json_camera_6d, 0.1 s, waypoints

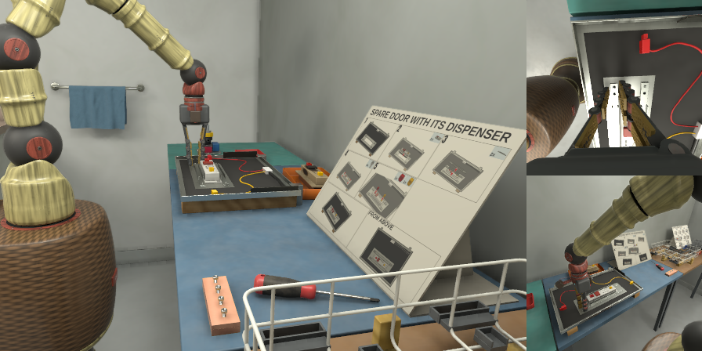R -224 -53 1291, -2 97 25, 97 -4 24, 20. Camera 301, 2 -97 -25
{"arm": {"position": [-0.224, -0.053, 1.291], "rotation": [-0.244, -0.249, 0.937, 0.970, -0.041, 0.241], "gripper": 0.020}}

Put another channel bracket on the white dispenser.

{"arm": {"position": [-0.223, -0.090, 1.282], "rotation": [-0.244, -0.252, 0.936, 0.969, -0.045, 0.241], "gripper": 0.020}}
